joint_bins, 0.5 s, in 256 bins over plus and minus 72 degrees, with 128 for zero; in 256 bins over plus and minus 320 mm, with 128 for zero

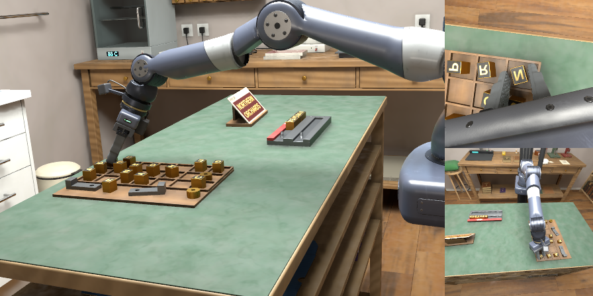R joints -3 81 19 16 54 147, 833 85 891, 41 24 -88, 49 -87 0, 30. Torso joints 541. Base. Camera 13 1096 1243, 45 -86 -26, -89 -45 -6

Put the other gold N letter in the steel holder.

128 128 128 128 128 128 0 128 128 128 128
